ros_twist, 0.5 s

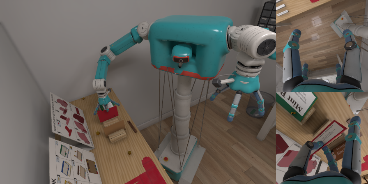R 438 -369 138, 0 0 -100, 45 89 0, 0, tips 0 -4 121, 87 0 116, 0 5 122, -88 0 115. L 410 336 472, 0 0 -100, 0 -100 0, 126, tips 0 73 123, 73 0 123, 0 -73 123, -73 0 123. Base. Camera 901 337 851, -61 -53 -59, -59 80 -11

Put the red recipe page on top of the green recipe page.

right_twist: {linear: {x: -0.031, y: -0.030, z: 0.068}, angular: {x: -0.56, y: -0.19, z: 0.53}}
right_gripper: {position: 0.000}
right_thumb: {thumb_x: 0.000, thumb_y: 0.000, thumb_z: 0.000}
right_index: {index_x: -0.014, index_y: 0.000, index_z: 0.008}
right_middle: {middle_x: 0.000, middle_y: 0.001, middle_z: 0.003}
right_ring: {ring_x: 0.018, ring_y: 0.000, ring_z: 0.011}
left_twist: {linear: {x: 0.000, y: 0.000, z: 0.000}, angular: {x: 0.00, y: 0.00, z: 0.00}}
left_gripper: {position: 0.126}
left_thumb: {thumb_x: 0.000, thumb_y: 0.000, thumb_z: 0.000}
left_index: {index_x: 0.000, index_y: 0.000, index_z: 0.000}
left_middle: {middle_x: 0.000, middle_y: 0.000, middle_z: 0.000}
left_ring: {ring_x: 0.000, ring_y: 0.000, ring_z: 0.000}
cmd_vel: {linear: {x: 0.000, y: 0.000}, angular: {z: 0.000}}
